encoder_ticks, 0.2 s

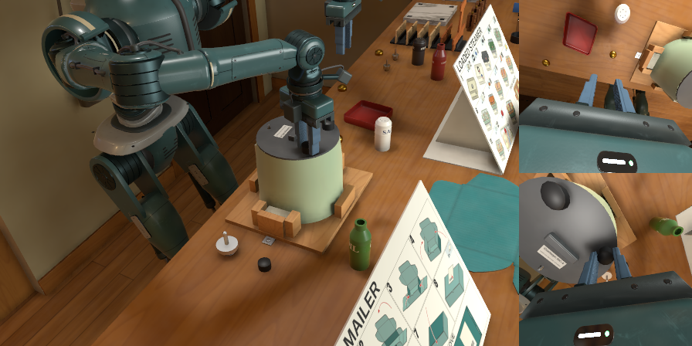R joints 102 24 -103 88 -78 82 -5, 494 -83 192, 0 1 -100, 92 -40 -1, 27. L joints 106 58 -94 108 -79 97 -130, 427 268 255, -1 1 -100, 0 -100 -1, 30. Torso joints 395. Base. Camera 882 -836 761, -45 66 -60, 86 50 -10
3214,2320,871,3045,1162,2981,1991,27,3251,2713,982,3280,1150,3155,571,30,395,0,0,2048

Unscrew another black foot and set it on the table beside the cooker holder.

3196,2324,896,3046,1144,2997,1668,0,3251,2713,982,3280,1150,3155,572,30,395,0,0,2048
